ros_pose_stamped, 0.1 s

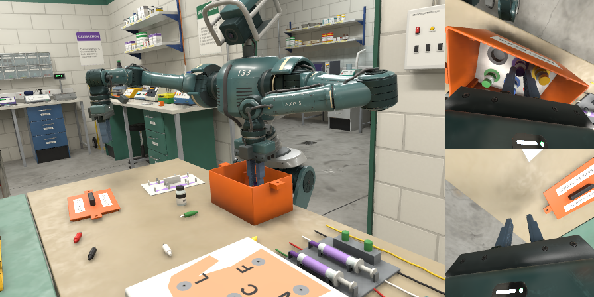R 479 -283 167, -1 0 -100, 65 76 -1, 30. L 310 259 66, -2 -2 -100, 0 100 -2, 18. Base. Camera 971 850 383, -66 -71 -24, -72 69 -7
right_pose: {position: {x: 0.4787, y: -0.2831, z: 0.1675}, orientation: {x: -0.346, y: -0.938, z: 0.003, w: 0.002}}
right_gripper: {position: 0.0297}
left_pose: {position: {x: 0.3096, y: 0.2594, z: 0.0663}, orientation: {x: 0.001, y: -1.000, z: 0.008, w: 0.012}}
left_gripper: {position: 0.0176}
base: {forward: 0.0000, left: 0.0000, turn_left: 0.000}

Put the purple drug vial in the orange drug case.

right_pose: {position: {x: 0.4786, y: -0.2830, z: 0.1673}, orientation: {x: -0.346, y: -0.938, z: 0.003, w: 0.002}}
left_pose: {position: {x: 0.3094, y: 0.2585, z: 0.0629}, orientation: {x: 0.000, y: -1.000, z: 0.010, w: 0.013}}
left_gripper: {position: 0.0096}
base: {forward: 0.0000, left: -0.0001, turn_left: 0.000}
